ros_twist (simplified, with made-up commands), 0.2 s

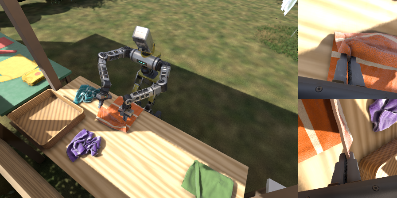R 643 -68 913, 55 0 -84, 84 0 55, 3. L 630 184 906, 27 0 -96, 3 -100 1, 5. Base. Camera 1120 651 1936, -58 -31 -75, -53 85 6

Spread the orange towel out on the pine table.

right_twist: {linear: {x: -0.069, y: 0.001, z: -0.047}, angular: {x: 0.02, y: -0.14, z: 0.01}}
right_gripper: {position: 0.004}
left_twist: {linear: {x: -0.066, y: 0.005, z: -0.046}, angular: {x: 0.06, y: 0.18, z: -0.08}}
left_gripper: {position: 0.005}
cmd_vel: {linear: {x: 0.000, y: 0.000}, angular: {z: 0.00}}
